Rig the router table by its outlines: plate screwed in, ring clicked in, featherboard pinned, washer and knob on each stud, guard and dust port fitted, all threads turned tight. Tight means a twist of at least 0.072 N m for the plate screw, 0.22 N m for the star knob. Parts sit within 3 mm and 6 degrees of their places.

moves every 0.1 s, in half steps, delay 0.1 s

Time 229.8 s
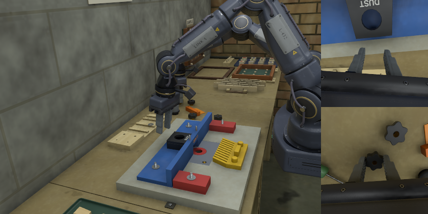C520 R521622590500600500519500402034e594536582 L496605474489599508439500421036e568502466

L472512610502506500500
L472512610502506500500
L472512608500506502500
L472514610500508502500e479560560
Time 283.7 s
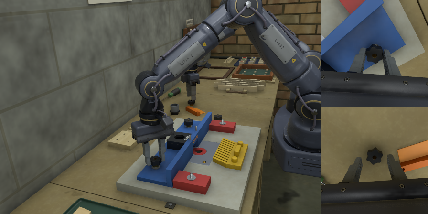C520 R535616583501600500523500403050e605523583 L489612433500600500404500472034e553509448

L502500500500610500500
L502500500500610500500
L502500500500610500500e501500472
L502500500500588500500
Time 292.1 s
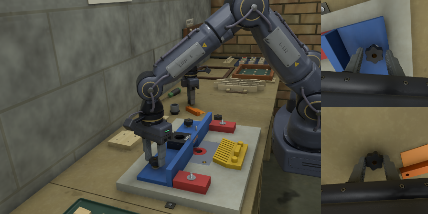C520 R534622583500600500522500402034e603526583 L489612433500600500424500565044e553508439

L502498500500384500500e493506542
L502498500500386500500
L502498500500386500500
L504498498500386500500e493512542
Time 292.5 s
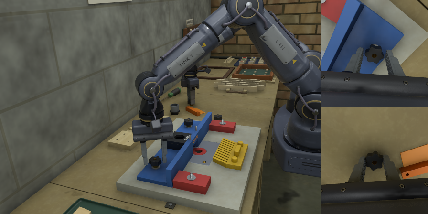C520 R534622583500600500522500402034e603526583 L489612433500600500401500484044e552509447

L504498500500382500500
L502498500500386500500
L502500500500386500500e491520544
L502500500500386500500
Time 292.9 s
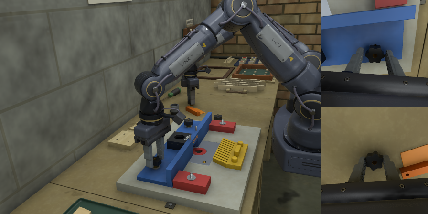C520 R534623583500600500522500402034e603526583 L489612433500600500449500414044e552511455

L502498500500384500500
L502498498500384500500e489526542
L502500500500384500500
L502500500500384500500
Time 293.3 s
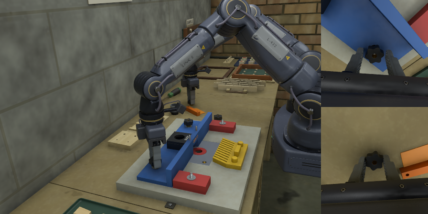C520 R534622583500600500522500402034e603526583 L489612433500600500532500405044e550516465

L502498500500384500500e489530538
L502498500500384500500
L502498500500388500500
L502498498500386500500e491534532
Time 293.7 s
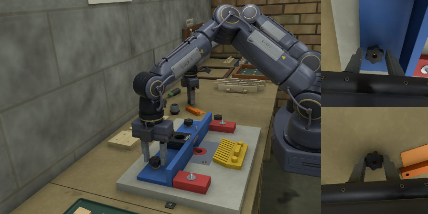C520 R534622583500600500522500402034e603526583 L489612433500600500594500465044e549522473

L502500498500384500500
L502500500500386500500
L502498500500384500500e491536528
L502498500500384502500
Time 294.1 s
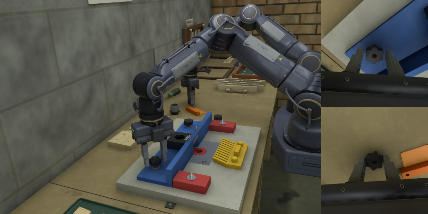C520 R534623583500600500522500402034e603526583 L489612433500600500588500548044e547528479

L502500498500392502476
L502500498500434500500
hold
hold
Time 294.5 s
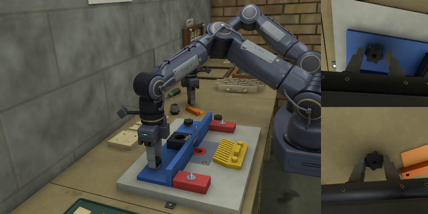C520 R534622583500600500522500402034e603526583 L489612433500600500534500594037e546533483

L502498500500508500500
L502498500500548500500e500494494
L502498500500592500500
L502498500500612500500e504474480
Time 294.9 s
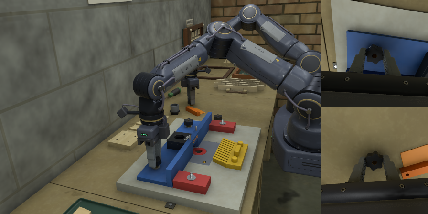C520 R534623583500600500522500402034e603526583 L489612433500600500546500589034e546533483

L502498500500616500500
L502498500500616500500e504472476
L502498500500616500500
L502498500500616500500
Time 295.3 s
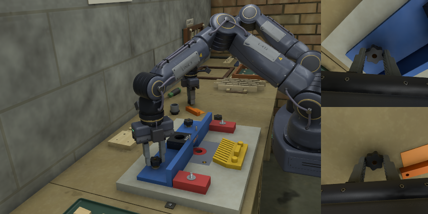C520 R534622583500600500522500402034e603526583 L489612433500600500597500523034e548526478

L502498500500616500500e505474468
L502498500500616500500
L502498500500614500500
L502498500500616500500e505478466
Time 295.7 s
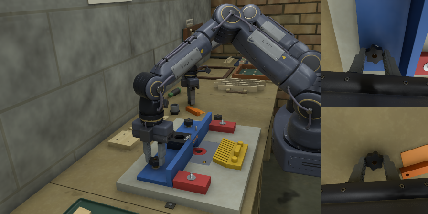C520 R534623583500600500522500402034e603526583 L489612433500600500580500440034e549519470

L502498500500616500500
L502498500500616500500
L502498500500614500500e505484462
L502498500500616500500
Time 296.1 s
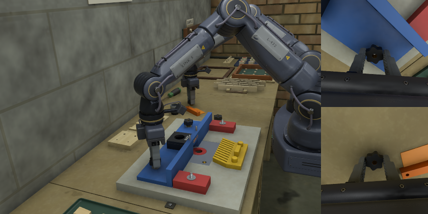C520 R534622583500600500522500402034e603526583 L489612433500600500506500400034e551514462

L502498500500614500500
L502498500500616500500e503488462
L502498500500616500500
L502498500500618500500
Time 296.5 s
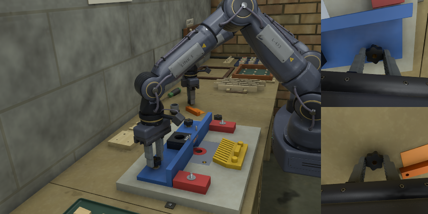C520 R534622583500600500522500402034e603526583 L489612433500600500428500431034e552511453

L502498500500616500500
L502498500500616500500e501496468
L502498500500614500500
L502498500500612500500
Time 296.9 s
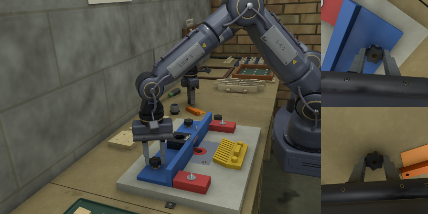C520 R534622583500600500522500402034e603526583 L489612433500600500401500513034e553509444

L502498500500608500500
L502498500500566500500
L502498500500522500500
hold
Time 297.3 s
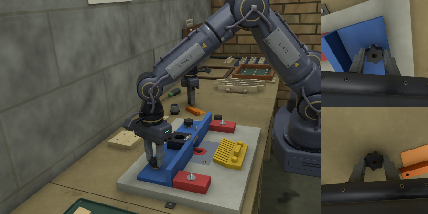C520 R534622583500600500522500402034e603526583 L489612433500600500433500574034e553508437

L502498500500500500500
L502498500500500500510
hold
hold
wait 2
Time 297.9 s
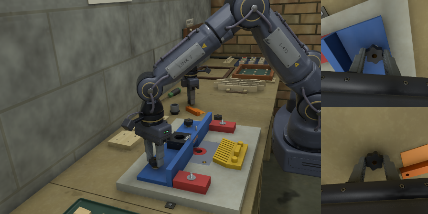C520 R534622583500600500522500402034e603526583 L489612433500600500434500575034e553508437

hold
L502498500500492500500
L502498500500452500500e496502522
L502500500500408500500
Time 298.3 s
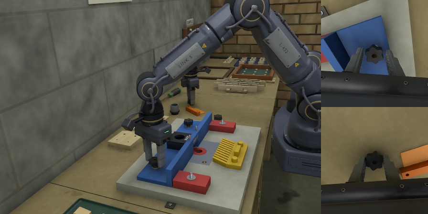C520 R534622583500600500522500402034e603526583 L489612433500600500432500574044e553508437

L502500500500386500500
L502498500500386500500e495506540
L504498500500384500500
L504498500500386500500
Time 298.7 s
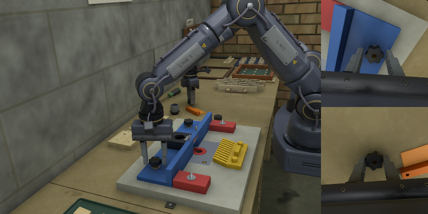C520 R534622583500600500522500402034e603526583 L489612433500600500400500505044e552509445

L502498500500384500500e493514544
L502498500500386500500
L502498500500388500500
L502500498500386500500
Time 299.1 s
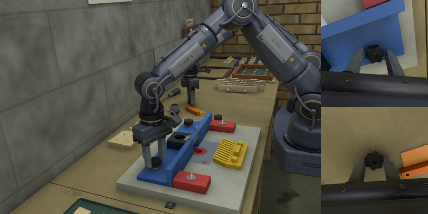C520 R534623583500600500522500402034e603526583 L489612433500600500432500427044e552511454

L502500500500384500500e489522548
L502498500500384500500
L502498500500386500500
L502500498500386500500e491528540
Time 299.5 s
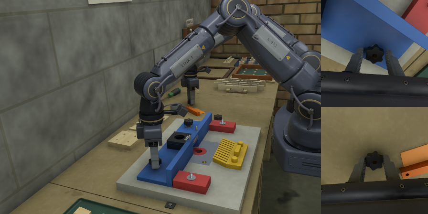C520 R534622583500600500522500402034e603526583 L489612433500600500512500401044e550515463

L502500498500384500500
L502498500500386500500
L502498500500384500500e489534538
L502498500500384500500
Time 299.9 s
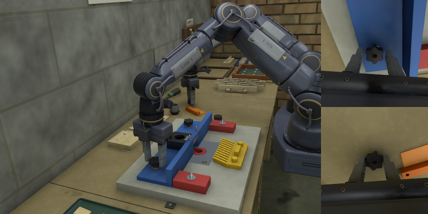C520 R534622583500600500522500402034e603526583 L489612433500600500583500445044e549520471

L502500500500386500500
L502498498500384500500e491534530
L502498498500386500500
L502500500500384500500
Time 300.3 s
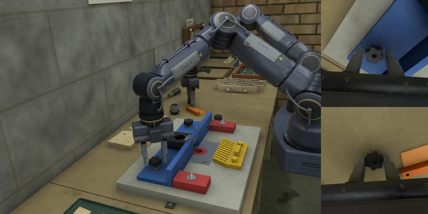C520 R534622583500600500522500402034e603526583 L489612433500600500596500528044e547527478

L502500500500386502500e492534524
L502498498500394502476
L502498500500432500500
L502500498500474500500
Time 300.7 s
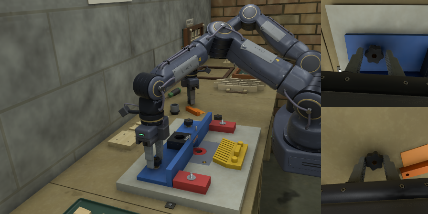C520 R534622583500600500522500402034e603526583 L489612433500600500543500590044e546533483

hold
hold
hold
L502500500500508500500
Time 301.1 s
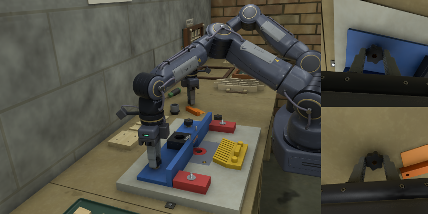C520 R534623583500600500522500402034e603526583 L489612433500600500532500595034e546534483

L502500500500546500500e500494494
L504500500500586500500
L504500500500606500500e504476482
L502500500500608500500
